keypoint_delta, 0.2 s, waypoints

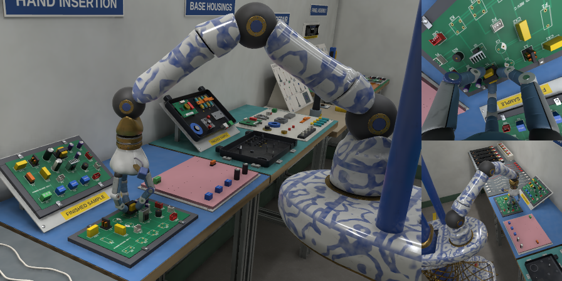R -172 481 938, 0 100 0, -100 0 2, 24, tips 0 -22 147, 16 9 146, -16 11 147. Base. Camera 510, 2 31 95, 100 -5 0

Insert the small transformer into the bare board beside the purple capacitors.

R500508500486500500514500500t500503499i497499499m505496497 B500500500
